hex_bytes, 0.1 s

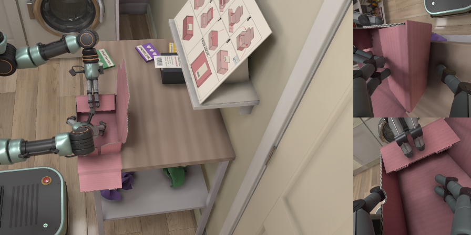R -216 1129 902, -10 59 80, 96 26 -7, 83, tips 0 -50 145, 12 49 147, -12 49 147. L -201 1120 1003, 13 81 -57, -8 58 81, 87, tips 0 53 146, 12 -55 147, -12 -47 146. Base. Camera 1967, 8 76 64, 99 -10 0

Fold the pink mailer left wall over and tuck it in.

8008008008008008004898008008008008008008008008007F87FD8087F97F67E85D88007F4800800800800800800800800800800
